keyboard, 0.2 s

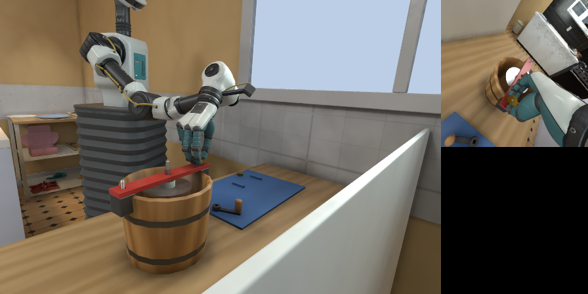R -45 168 583, 0 100 0, -49 0 -87, 19, tips 15 28 124, 24 61 125, 6 62 125, -10 43 56, -22 42 51. Base. Camera 366, 1 23 97, 100 -4 0

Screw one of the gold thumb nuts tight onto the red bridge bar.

> e8 x15
